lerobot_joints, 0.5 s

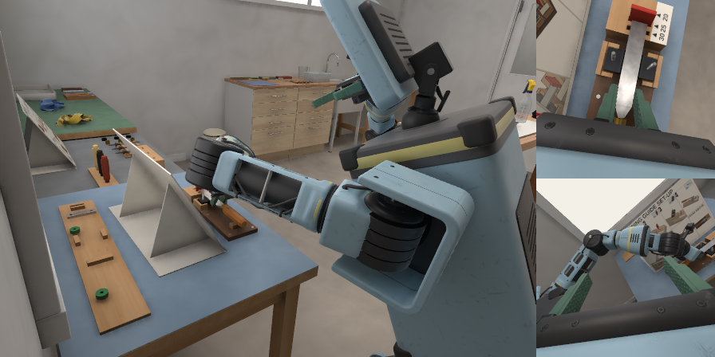R joints 103 38 -24 136 -91 78 52, 368 -72 418, 40 84 -37, 78 -52 -34, 110. L joints 123 12 -113 78 -109 52 63, 664 28 50, 52 -13 -85, -24 -97 0, 24. Torso joints 408. Base. Camera -69 732 567, 56 -73 -39, -78 -63 7
{"right_j1.pos": 103.0, "right_j2.pos": 37.5, "right_j3.pos": -24.1, "right_j4.pos": 136.1, "right_j5.pos": -90.7, "right_j6.pos": 78.2, "right_j7.pos": 52.3, "right_grip.pos": 100, "left_j1.pos": 122.7, "left_j2.pos": 12.5, "left_j3.pos": -112.9, "left_j4.pos": 77.5, "left_j5.pos": -109.1, "left_j6.pos": 52.0, "left_j7.pos": 63.2, "left_grip.pos": 22, "t1.pos": 407.8, "forward.pos": 0.0, "left.pos": 0.0, "turn_left.pos": 0.0}

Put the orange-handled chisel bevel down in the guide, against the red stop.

{"right_j1.pos": 103.0, "right_j2.pos": 37.6, "right_j3.pos": -24.1, "right_j4.pos": 136.1, "right_j5.pos": -90.7, "right_j6.pos": 78.2, "right_j7.pos": 52.3, "right_grip.pos": 100, "left_j1.pos": 122.5, "left_j2.pos": 12.2, "left_j3.pos": -112.7, "left_j4.pos": 76.8, "left_j5.pos": -108.8, "left_j6.pos": 51.9, "left_j7.pos": 62.6, "left_grip.pos": 0, "t1.pos": 407.8, "forward.pos": 0.0, "left.pos": 0.2, "turn_left.pos": 0.0}
